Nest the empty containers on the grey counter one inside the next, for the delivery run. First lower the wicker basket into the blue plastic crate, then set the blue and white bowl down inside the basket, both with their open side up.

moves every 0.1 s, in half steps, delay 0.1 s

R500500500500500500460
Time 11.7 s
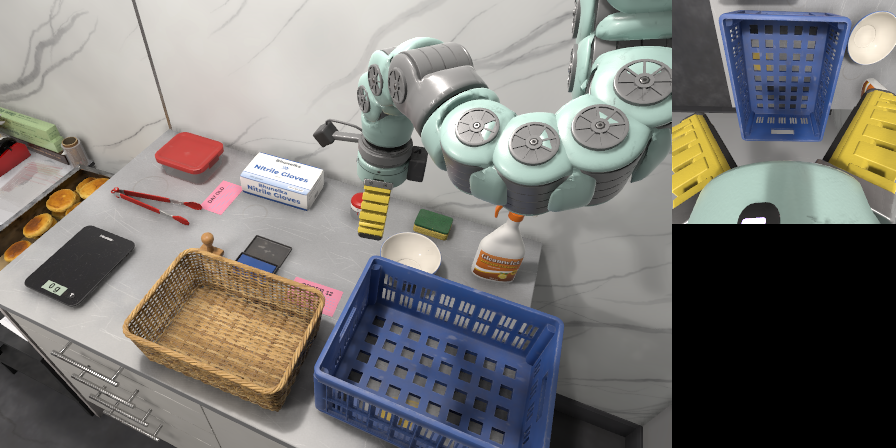C547 R515620373499600501523500597087e531566335

R488508509498500503460
R468520523495502509460
R446530538494504515500e465522549
R430536550492504518460e464530567
R420532555488504521461
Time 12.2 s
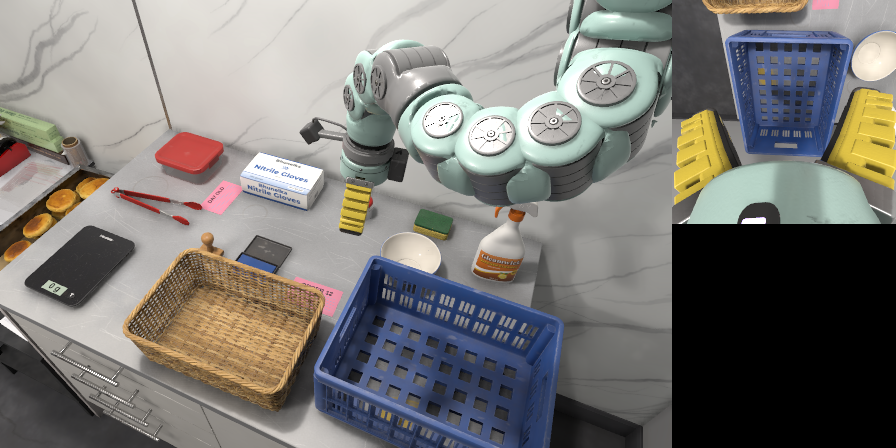C547 R506625379492600497525505597076e526568341

R411518562486506524500
R406494566487506527500
R410474564487506527500
R414452561488506525500
R420438558487504523500
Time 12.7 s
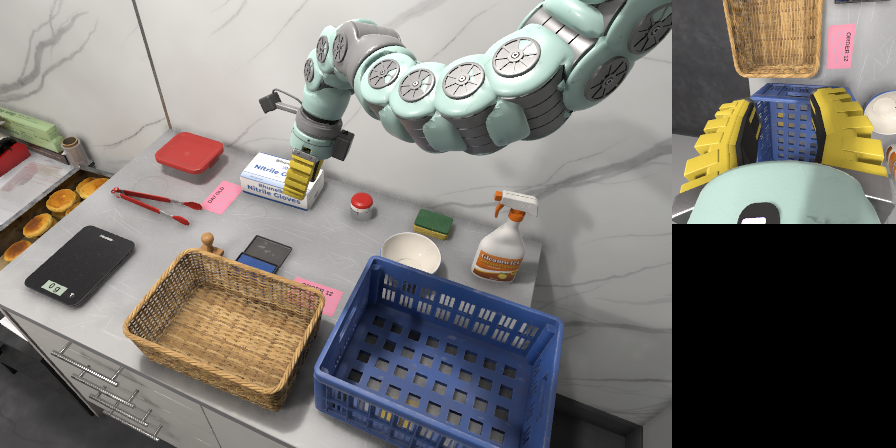C547 R483626395470595486526522594042e516570364

R426428552488504521500
R431422548492504518500
R440428539493504517500
R457444531493502512500
R476466518496502507500
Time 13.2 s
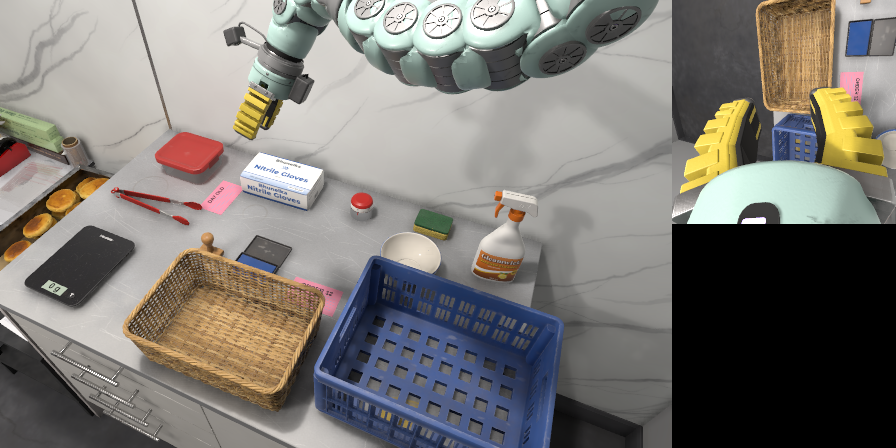C547 R465607408455587480525534591042e512560384

R489484507e498500515
R496498500499500502500e498506503
hold
hold
R500500500
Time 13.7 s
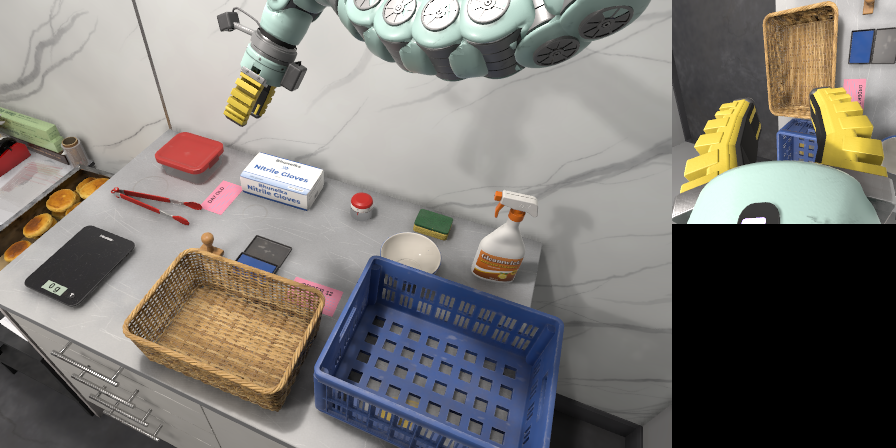C547 R462604409453586478524536590042e512558388

R500506500
R500514500e500516500
R502522501e497524501
R503528499e500532500
R500532500e500534500
R501542498e500544500
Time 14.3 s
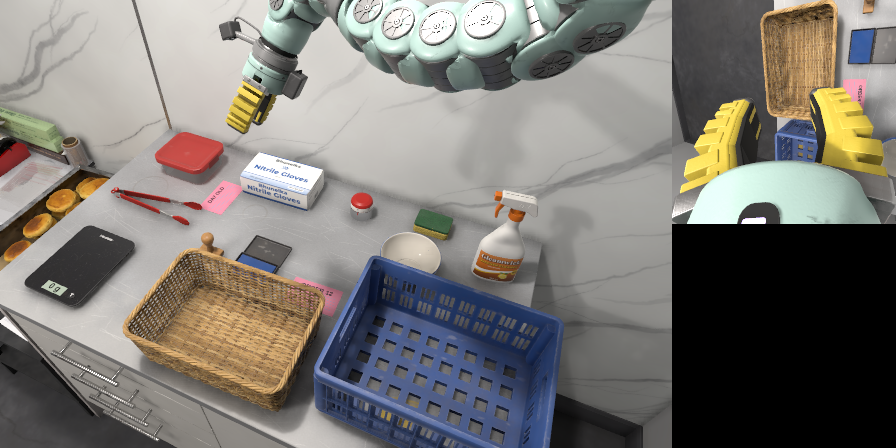C547 R462608409453586479524536590042e512563388

R499546502e501550503
R499552502e501554503
R500558500e503554502
R499558497e502552501
R500552500e502550501
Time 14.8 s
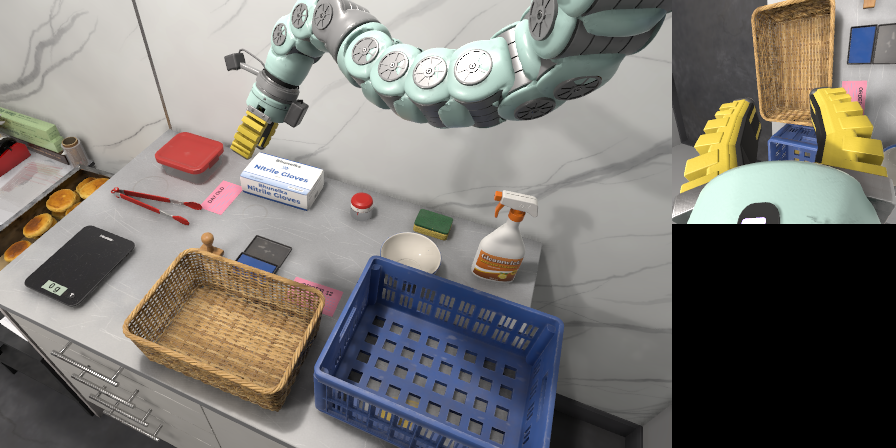C547 R462622409453586478524536590042e512576388

R500550500e502548501
R500546500e500546500
R501544498e500546500
R500544500e500548500
R500546500e500548500
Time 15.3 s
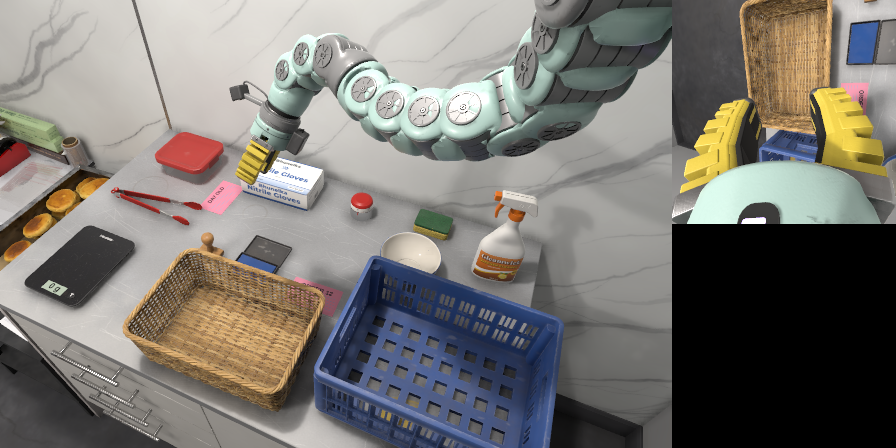C547 R462635409453586479524536590042e512589388

R500546500e500548500
R501546498e500546500
R500548500e499546502
R500544500e500546500
R500544500e500546500
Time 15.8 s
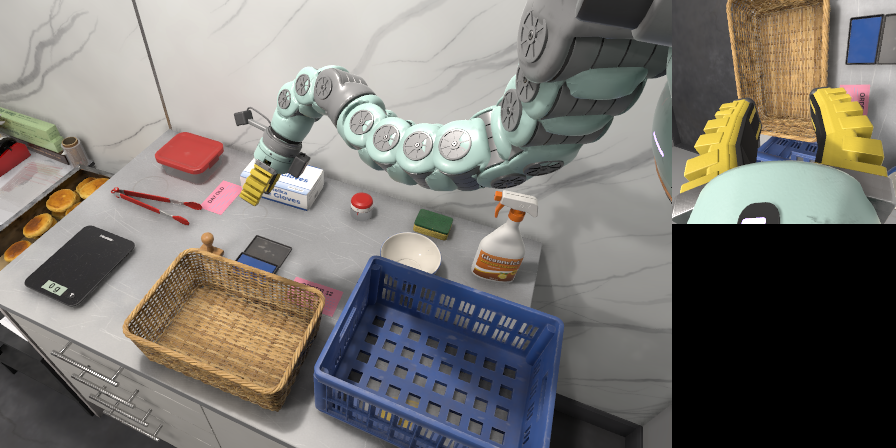C547 R462649409453586478524536590042e512604388

R500546500e500548500
R500548500e502548501
R500546500e500546500
R500544500e500546500
R500546500e500548500
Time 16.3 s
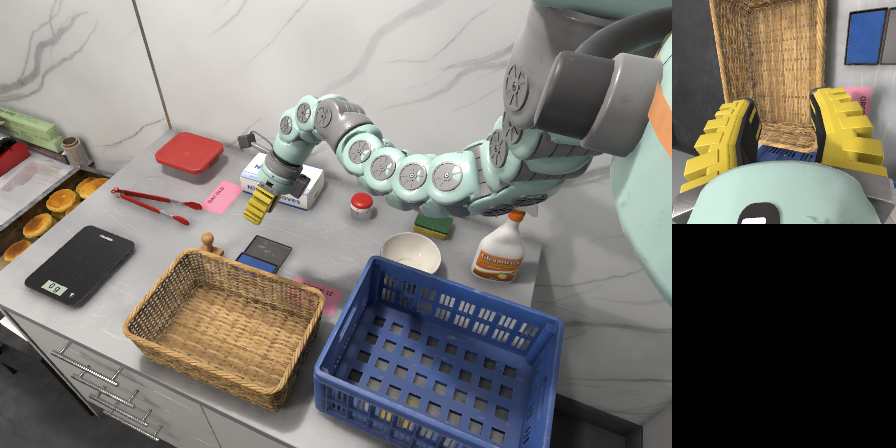C547 R462660409453586478524536590042e512614388

R500548500e502548501
R500546500e500546500
R500546500e500548500
R500546500e500548500
R500548500e502548501
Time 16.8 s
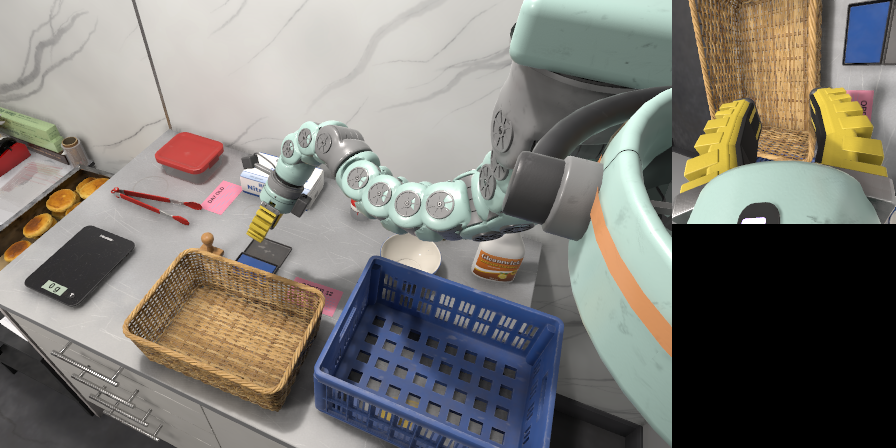C547 R462673409453586479524536590042e512626388

R500546500e500546500
R500544500e500546500
R500546500e500546500
R498546499e500546500
R500540500e498544499
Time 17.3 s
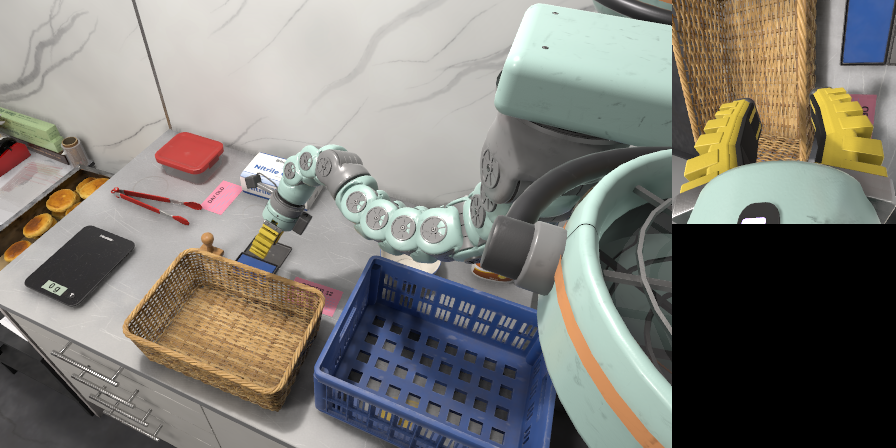C547 R462686409453586479524536590042e512641388

R500532500e498542499
R500526500
R500520500e500522500
R499512502
hold
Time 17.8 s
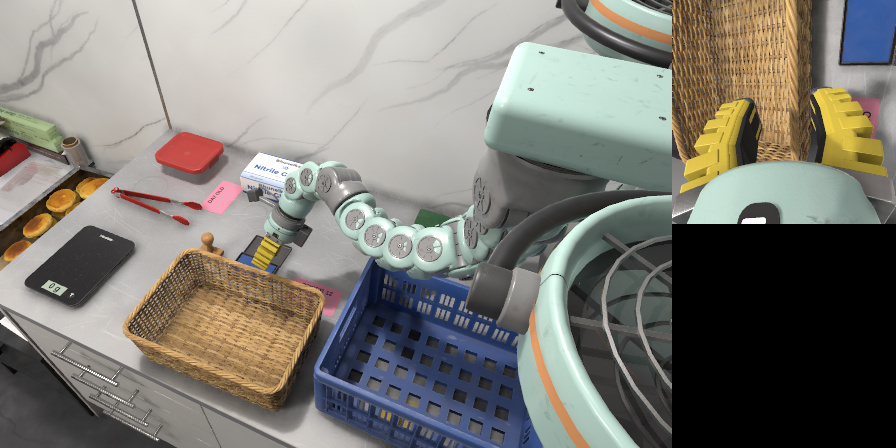C547 R462693409453586479524536590042e512647388

hold
R500502500
hold
hold
hold
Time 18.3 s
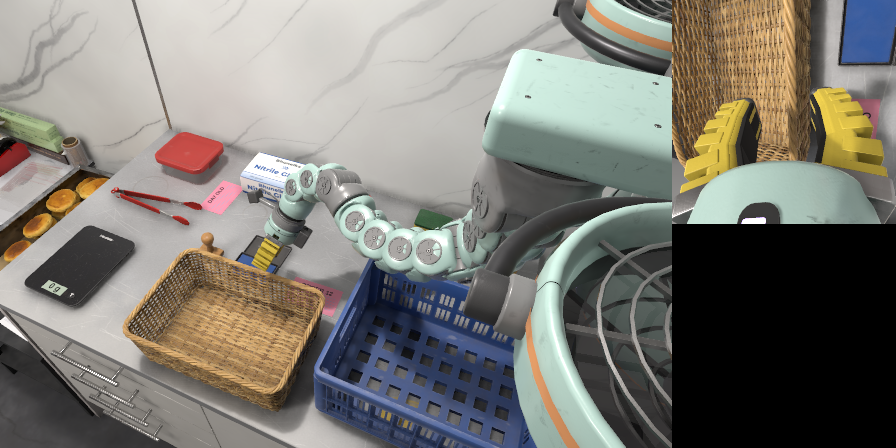C547 R462694409453586479524536590042e512648388

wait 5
R487520499
R473540498500498500500
R471550497
R472550500e500510539
R477550500e495508536
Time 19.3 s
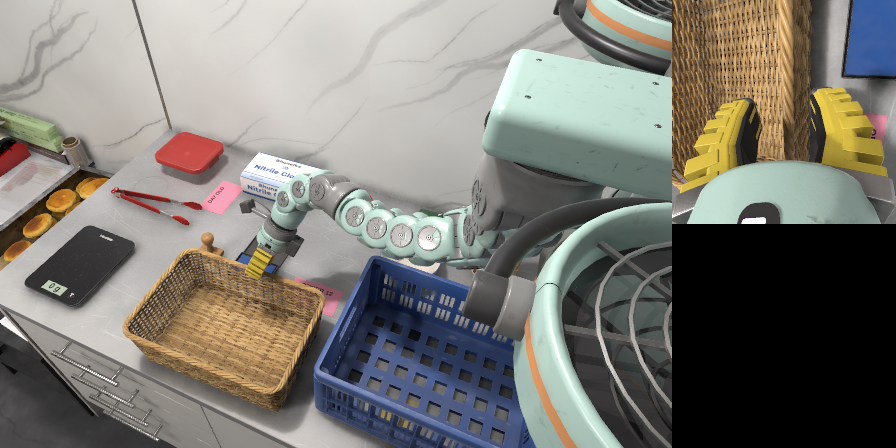C547 R457702409454586478523536590042e512649394

R478546501e488500537
R485540503499502502500
R485530503
R491518504
hold
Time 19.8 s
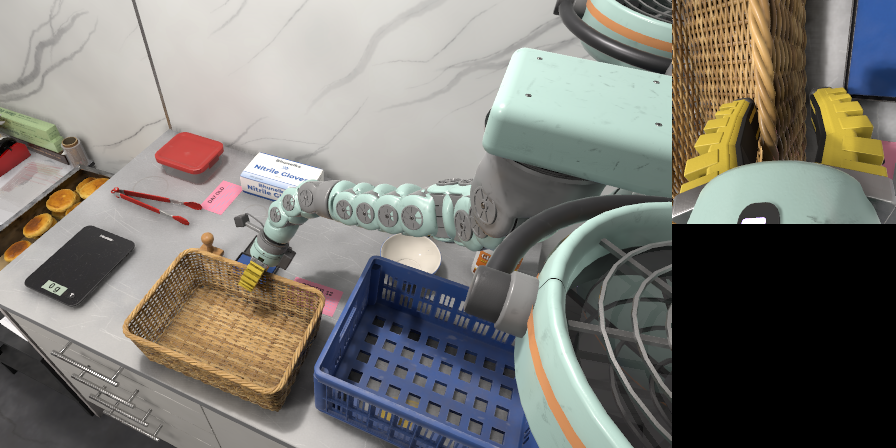C547 R452713409453585477523537590042e509649403

hold
R500500500500500500460
R500500500500500500460
R500500500500500500460
R499500502500500500460
hold
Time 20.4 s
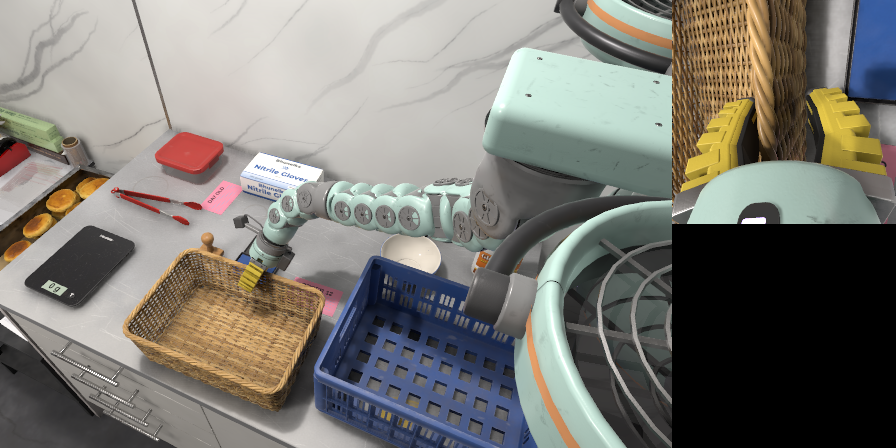C547 R452713409453585477523537590033e509649403

hold
hold
hold
R501500498
hold
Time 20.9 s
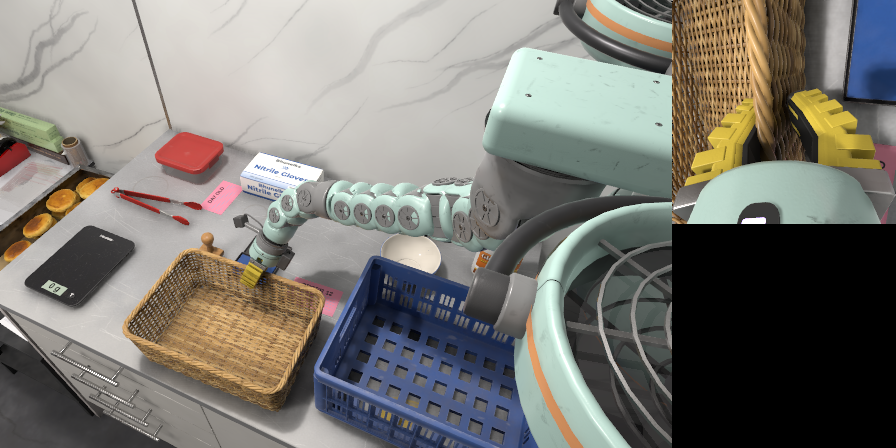C547 R452713409453585477523537590008e508649403

R501502498500500500500
hold
hold
R501500498
R501494498e500492500
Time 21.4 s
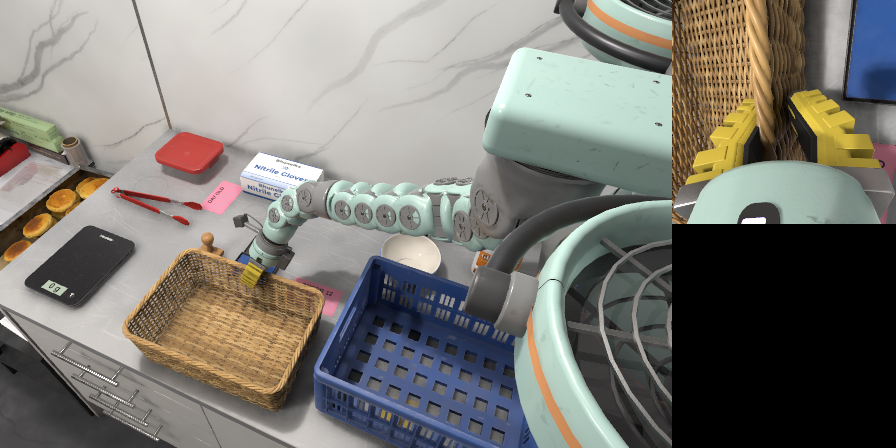C547 R452713409453585478523536590007e509649403

R501482498e500480500
R498468499e500470500
R497458501e502464501
R500448500e506458501
R502440501e508452502
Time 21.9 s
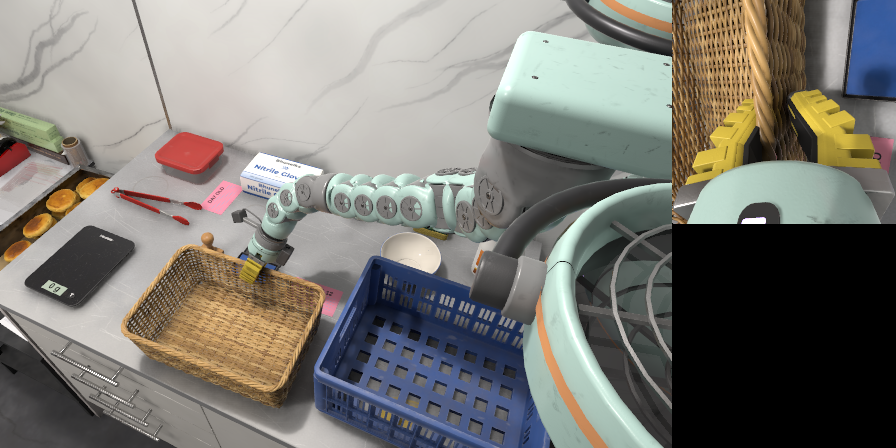C547 R452708409454586479523535591007e508643403

R500444500495500501500e506452501
R500450500e504456500
R501450498e504456500
R500450500e504454500
R500452500e504456500
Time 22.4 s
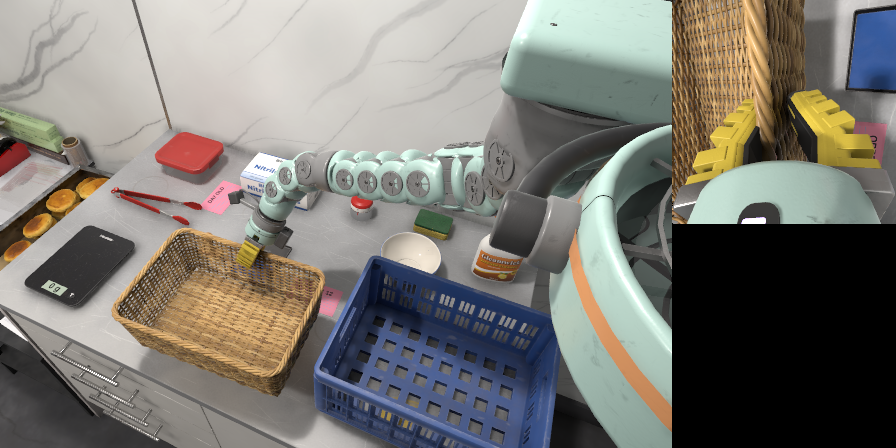C547 R452694409453586478523536590007e509630403

R498452499e503458499
R500456500e503458499
R500454500e503458499
R501452498e504456500
R500452500e504456500
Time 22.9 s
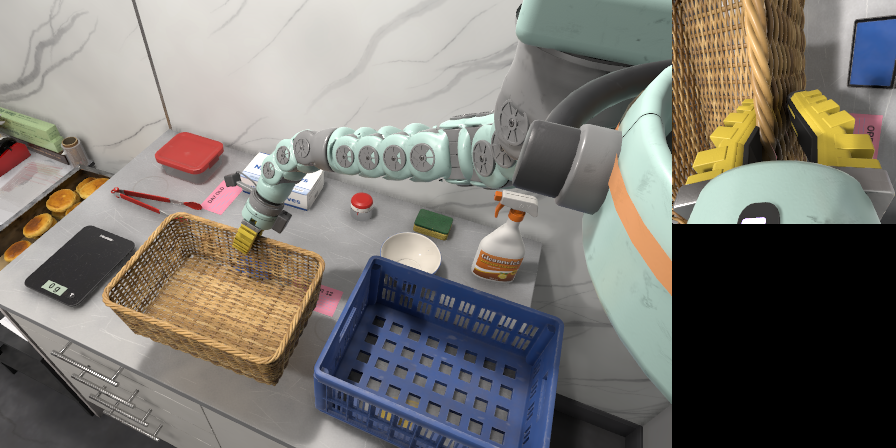C547 R452682409453586478523536590007e509618403

R500454500e504458500
R500454500e504458500
R500454500e504458500
R500454500e504460498
R501454498e504460498
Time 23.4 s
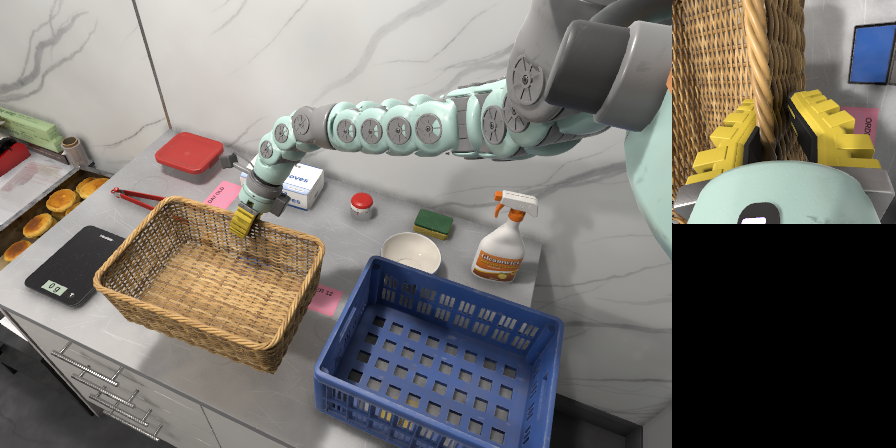C547 R452670409453586478523536590007e509607403

R501454498496500502500e503456499
R500452500e504454500
R500452500e503456499
R500456500e501458498
R500464500e498464499
